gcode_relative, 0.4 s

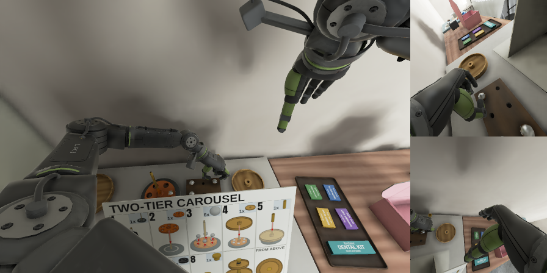R 426 22 443, 0 0 -100, 100 0 0, 96, tips 15 -12 123, 21 106 124, 4 106 125, -13 107 122, -28 104 102. L 426 173 38, -16 -8 -98, -46 89 0, 19, tips 16 -24 106, 17 -71 107, 6 -44 74, -10 -41 66, -22 -39 59. Base. Camera 96 41 642, 63 34 -70, 48 -88 0

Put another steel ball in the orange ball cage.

T2 G91 G1 X-0.4 Y0.3 Z-2.9 A0.0 B0.0 C0.0 S19.0
